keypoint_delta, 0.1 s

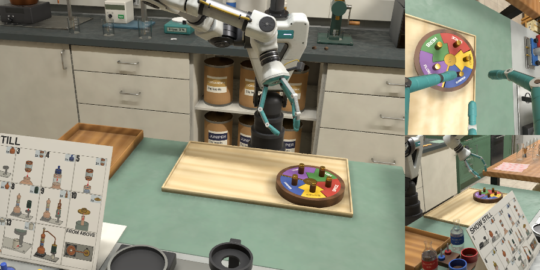R 260 559 1213, 25 79 -56, -63 -31 -71, 62, tips 0 -37 199, 32 19 200, -33 19 200. Camera 1516, 0 43 90, 100 -1 0

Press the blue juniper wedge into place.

done
